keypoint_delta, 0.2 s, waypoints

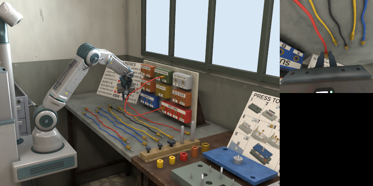R -92 534 1897, -7 85 52, -99 0 -13, 15. Base. Camera 611, 0 25 97, 100 0 0

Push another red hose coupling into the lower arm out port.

R488496492499500496527500504 B500500500
